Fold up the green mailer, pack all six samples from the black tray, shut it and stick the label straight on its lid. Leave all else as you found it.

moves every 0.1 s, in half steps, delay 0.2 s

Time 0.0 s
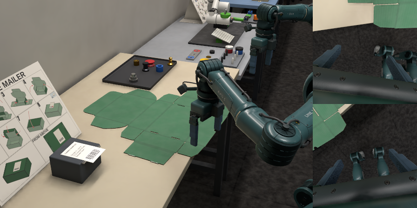C527 R598645598500600499568501573110e661601637 L534659497500600500567500574110e567622432

hold
R500494500 L500494500
R500480500e500482500 L500480500e500482500
R500466500e500464500 L500466500e500464500
R500460500e500458500 L500460500e500456500
R500470500e500468500 L500470500e500466500
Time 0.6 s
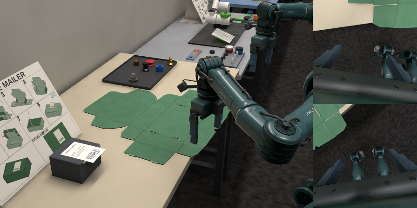C527 R597642598500600499568501573110e661600637 L534656497500600500567500574110e567621432

R500484500 L500484500
hold
hold
hold
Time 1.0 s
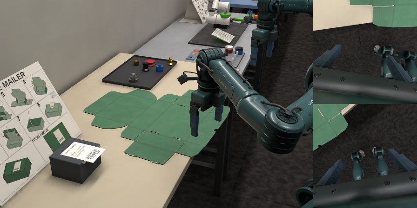C527 R598637598500600499568501573110e661594637 L534651497500600500567500574110e567614432

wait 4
L502502501
L503504503502498499500
L505504503
L506504505501498498500
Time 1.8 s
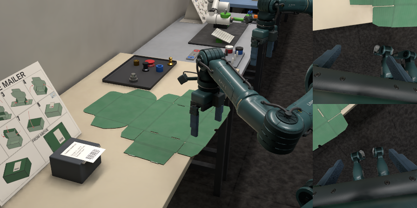C527 R598637598500600499568501573110e661593637 L534651498500600500567500574110e567614432

L508504506501498498500
Re501500502 L509506508501496498500e501510502
L509506508504496499500
L510508512504496499500
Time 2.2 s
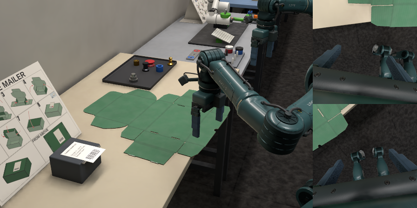C527 R598637598500600499568501573110e661593637 L536652499501600501566499575110e567614432

L514510512503498497500e499512502
Re500504500 L515508514503498495500e497514505
L515506516503498497500e495516506
L514506519503498497500e494512508
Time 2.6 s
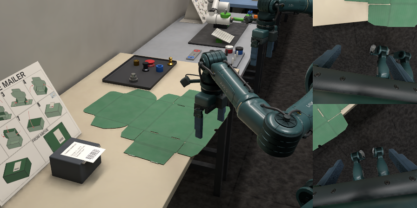C527 R598637598500600499568501573110e661594637 L538654501503600503564496577110e566617433

L516510520505498496500e495514510
L518506524505498496500e494512508
L520508523503500497500e492510509
L520506525503500497500e491512511
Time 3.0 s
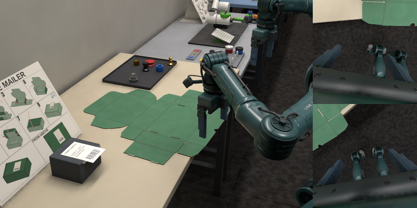C527 R598637598500600499568501573110e661594638 L541655504505600506563493578110e565619434

L521504527503500497500e489510514
L523502529503502497500e487508519
L524502530503502497500e486506517
L521502529503502497500e488504514
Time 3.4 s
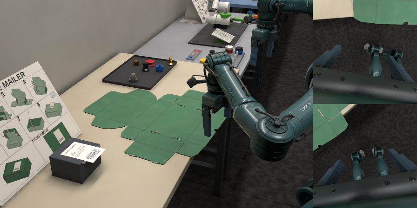C527 R598637598500600499568501573110e661594638 L545656510507599508562489578110e564621436

L521500529501502498500e484500522
L523500527500504500500e485498519
L522498525500504500500e486494517
L521498523500504500500e486490517
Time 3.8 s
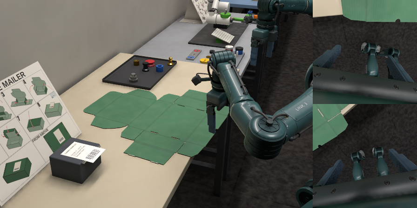C527 R598637598500600499568501573110e661594638 L550657517509599509563487576110e560622441

L519496521498504501500e484490522
L518496518497502503500e485488519
L517496516497502503500e487486519
L517496514497502503500e488484516
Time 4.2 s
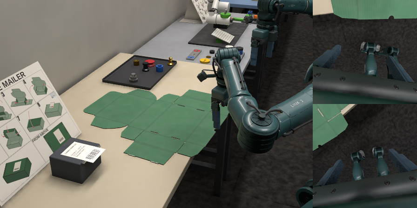C527 R598637598500600499568501573110e661594638 L554656521509599508565488575110e557621444

L514496511497502503500e489484514
L511498509497502503500e491484511
L511496507497502503500e491484513
L510496505497502503500e493482511
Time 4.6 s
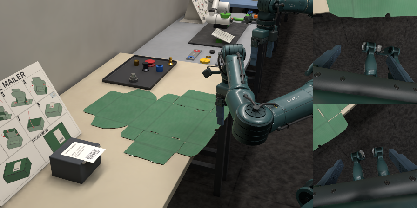C527 R598637598500600499568501573110e661594638 L558655524506600505567492574110e554617448

L507496504497502505500e494484508
L507496502497500505500e495484510
L506498500497500503500e495486506
L504498499497500503500e495486504
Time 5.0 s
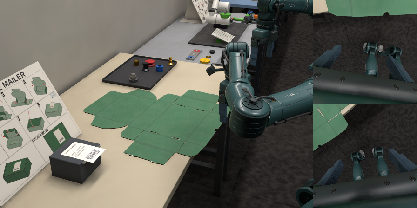C527 R598637598500600499568501573110e661594638 L560655525503600503568496573110e553614450

L502498499e495490506
L502498499499500502500e497494505
Re500502500 L502500499498500501500e499492502
hold
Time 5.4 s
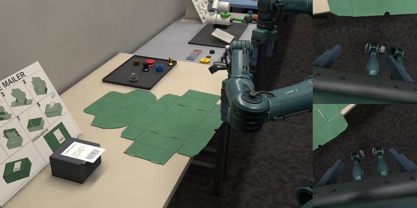C527 R598637598500600499568501573110e661594638 L560654525501600501568499574110e552611451

hold
hold
B502501502
B507506508
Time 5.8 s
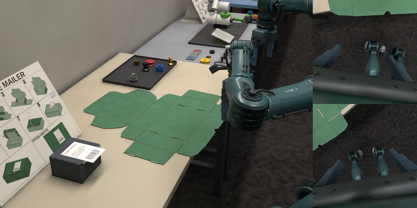C527 R598637598500600499568501573110e661594638 L561654525500600500568500574110e552610451

B515514517
B523522526
L496502499500500500500 B530528534
B534532539
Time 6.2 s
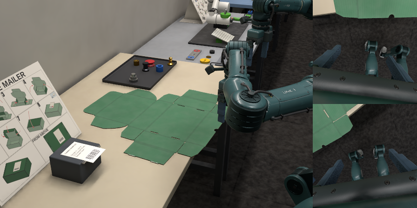C527 R590637595499600499565501576110e654594637 L555654522500600500565500576110e550610449

L500500500 B537535543
B537535543
B535533541
B531529536
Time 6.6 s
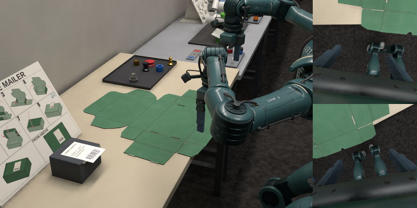C527 R561637585500600499556501583110e622594634 L536654508500600500556500583110e540610436

B526525530
B519518522
B510510513
hold
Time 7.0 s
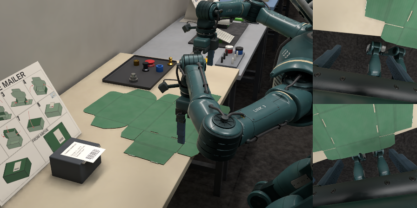C527 R538637573500600499548501588110e592594628 L520654494500600500547500588110e531610421

hold
hold
hold
hold
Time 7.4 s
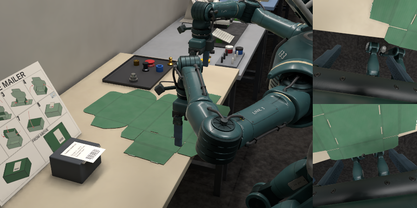C527 R536637571500600499546501589110e586594626 L519654492500600500546500589110e530610418

E493500
E471501
E440503
E414504
E406504
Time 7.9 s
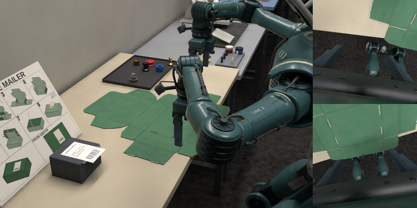C527 R535637571500600499546501589110e586594626 L519654492500600500546500589110e530610418

E422503
hold
hold
hold
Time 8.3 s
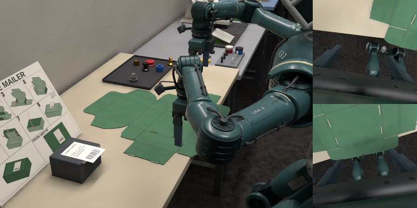C527 R535637571500600499546501589110e586594626 L519654492500600500546500589110e530610418

hold
hold
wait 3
R501502497497502499500
R502504492496506500500
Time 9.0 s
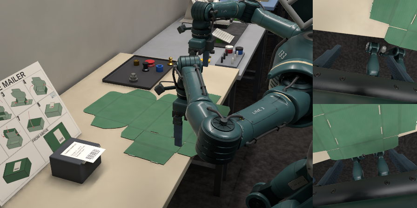C527 R535637571500600499546501589110e586594626 L519654492500600500546500589110e530610418

R503506485490510498500
R504508478486514499500e505500504
R505508470480518497500e505500504
R507508462477522494500e506504506
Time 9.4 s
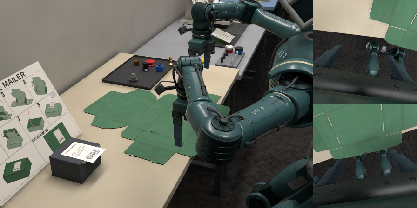C527 R536638569501600494551505586110e586595626 L519654492500600500546500589110e530610418

R508510455473528492500e504512507
R510508450469534489500e507510510
R512502446466540487500e512510514
R512498442461546482500e512512514
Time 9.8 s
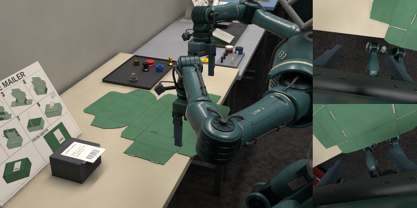C527 R537640560502597476566516573110e587596628 L519654492500600500546500589110e530611418

R511492435457550475500e513514516
R508486434455554470500e512516514
R506478435451558463500e516516517
R502470440449562455500e516518517
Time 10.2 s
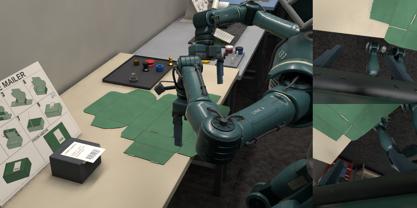C527 R540639548503586449589521540110e589598630 L519654492500600500546500589110e530610418

R493462445447566447500e515518515
R487458450445568439500e518518517
R478454462443570431500e517520516
R467452477439570424500e521522518
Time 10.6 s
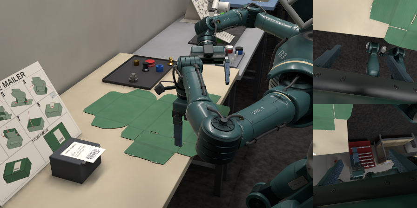C527 R539632535498560420599492492110e592601633 L519654492500600500546500589110e530610418

R457456491438570417500
R446462506434572410500
R438472524432572407500
R434486542430570406500
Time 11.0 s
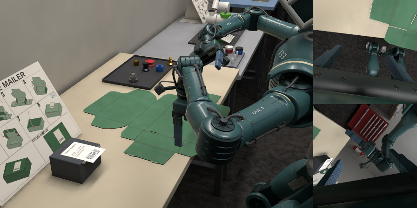C527 R532623531477527407563431464110e596605637 L519654492500600500546500589110e530611418

R433504558426570403500
R435526573425570402500
R439544586423572403500
R449566600423576405500e525522514
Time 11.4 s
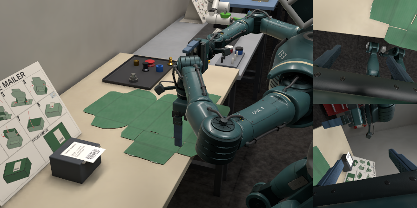C527 R518622541442509419487401498110e601609640 L519654492500600500546500589110e530610418

R461586614423580410500e524514512
R473600623425586415500e521512509
R486606632434588422500e517510507
R497610640444592428500e515510508
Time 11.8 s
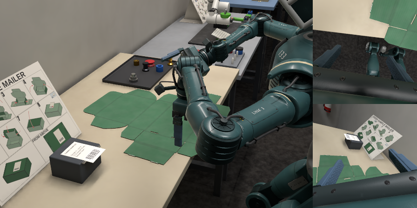C527 R509637564414523454450445567110e606613643 L519654492500600500546500589110e530611418

R505604647459592436500
R511588644474584442500
R512566634484572448500e488498495
R511542619492560450500e483498493
